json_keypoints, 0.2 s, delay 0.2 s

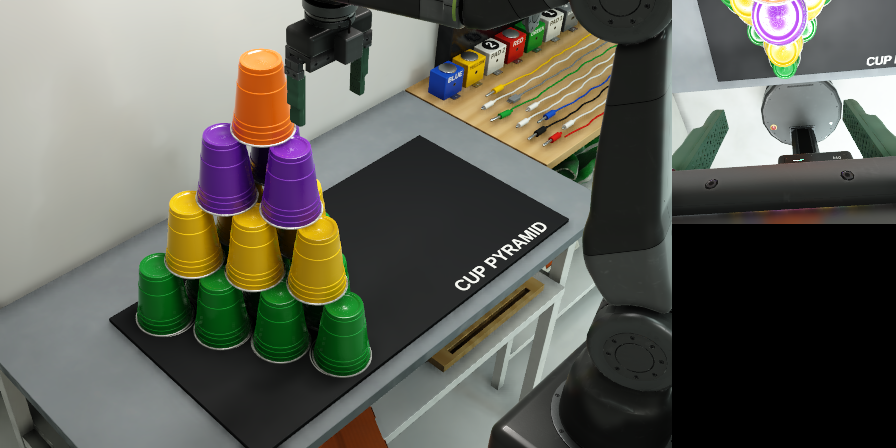R 532 77 482, 0 0 -100, 0 -100 0, 100. Base. Camera -198 806 1143, 53 -55 -65, -70 -71 2
{"arm": {"points": [531.3, 76.8, 601.6, 531.4, 136.6, 481.4, 531.6, 16.4, 481.7]}, "base": [0.0, 0.0, 0.000]}

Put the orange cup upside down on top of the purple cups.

{"arm": {"points": [479.6, 76.5, 609.2, 479.1, 136.5, 489.2, 479.2, 16.3, 489.2]}}
